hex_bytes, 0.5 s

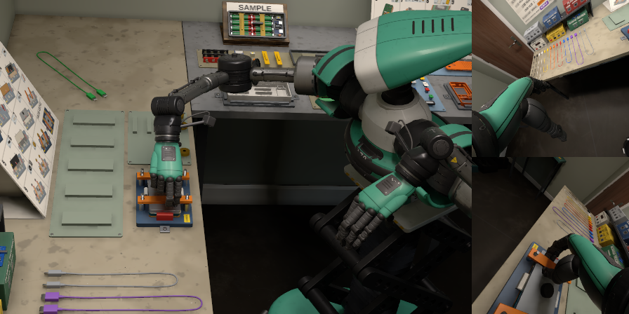R -42 1199 1498, -1 100 -3, 12 -3 -99, 18, tips 15 30 125, 24 63 126, 6 63 126, -10 43 56, -22 41 51. L 354 989 1181, -1 100 1, 88 0 47, 96, tips 15 12 123, 21 -106 124, 4 -106 125, -13 -107 122, -28 -104 102. Base. Camera 1247, 6 58 81, 100 -10 0

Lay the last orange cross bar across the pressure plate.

800800800800800800B177FC78A8098008618087FF85D80D8027EF8177FE7F6818800800800800800800000800800800800800800800800800800800800800800800800800800
